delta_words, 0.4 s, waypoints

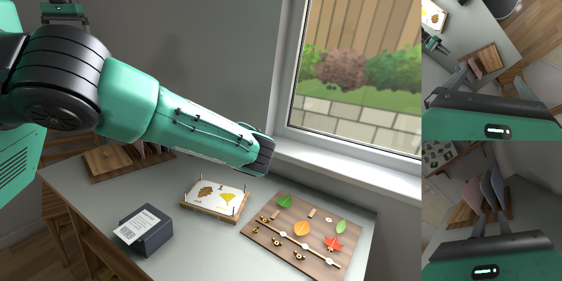R -136 494 952, -74 27 61, 67 26 70, 28. L -470 73 854, 0 100 0, -100 0 -1, 110. Base. Camera 614, 1 45 90, 100 -1 0

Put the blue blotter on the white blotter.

R left 68 up 3 away 90 tipaway 22 cw 13 L right 0 B500500500
